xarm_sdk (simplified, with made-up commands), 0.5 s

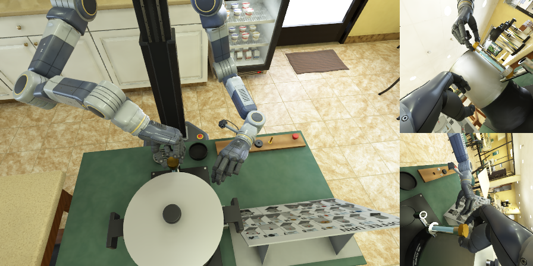R 543 56 287, 49 9 -87, -18 98 0, 17, tips 14 25 124, 15 68 125, 7 44 66, -10 42 59, -22 41 53. L 566 193 187, 69 -39 -61, -41 48 -78, 35, tips 15 -21 124, 24 -71 126, 7 -72 125, -10 -40 66, -21 -39 60. Base. Camera 830 113 807, -59 4 -81, 10 100 -2
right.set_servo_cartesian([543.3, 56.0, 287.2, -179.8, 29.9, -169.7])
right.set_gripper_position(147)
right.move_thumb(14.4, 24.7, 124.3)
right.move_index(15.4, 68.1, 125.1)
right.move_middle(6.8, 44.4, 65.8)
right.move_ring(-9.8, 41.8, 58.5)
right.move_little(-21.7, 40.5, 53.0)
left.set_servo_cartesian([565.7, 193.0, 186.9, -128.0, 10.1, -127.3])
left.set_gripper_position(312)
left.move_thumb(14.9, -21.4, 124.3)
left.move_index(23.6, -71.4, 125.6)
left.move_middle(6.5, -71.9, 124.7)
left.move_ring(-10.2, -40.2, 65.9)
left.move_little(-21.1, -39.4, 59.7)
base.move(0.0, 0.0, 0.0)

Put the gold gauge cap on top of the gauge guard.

right.set_servo_cartesian([541.8, 57.9, 286.5, -180.0, 30.1, -210.8])
right.set_gripper_position(14)
right.move_thumb(16.8, 35.2, 121.8)
right.move_index(16.4, 57.2, 122.2)
right.move_middle(6.8, 45.4, 62.6)
right.move_ring(-9.9, 42.8, 56.7)
right.move_little(-21.7, 41.6, 51.4)
left.set_servo_cartesian([565.9, 193.1, 186.9, -128.1, 10.1, -127.3])
left.set_gripper_position(315)
left.move_thumb(15.1, -21.4, 124.2)
left.move_middle(6.6, -71.8, 124.8)
left.move_ring(-10.3, -40.3, 65.1)
left.move_little(-21.5, -39.3, 59.1)
